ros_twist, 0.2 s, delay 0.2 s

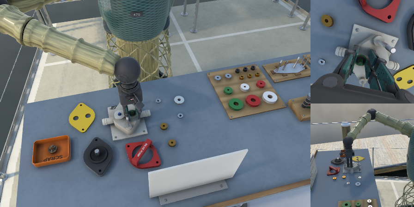R 704 -51 68, 0 0 -100, 14 -99 0, 27. Base. Camera 1305 -17 879, -62 6 -78, 10 100 0

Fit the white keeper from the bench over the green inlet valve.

twist: {linear: {x: -0.062, y: 0.134, z: 0.074}, angular: {x: -0.01, y: 0.00, z: -0.51}}
gripper: {position: 0.036}
cmd_vel: {linear: {x: 0.000, y: 0.000}, angular: {z: 0.00}}
